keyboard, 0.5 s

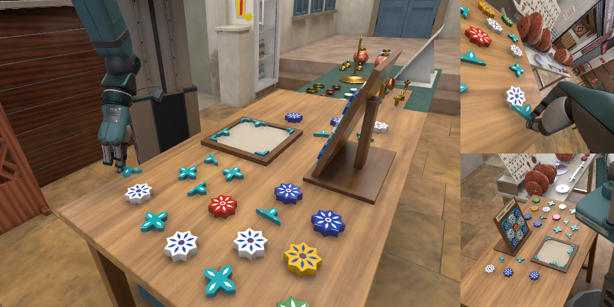R -268 331 542, -13 99 -1, -1 -2 -100, 0, tips 15 34 125, 16 53 126, 7 44 70. Base. Camera 392, -2 49 87, 100 4 0

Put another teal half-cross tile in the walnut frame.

> d73 w77 q11 l1
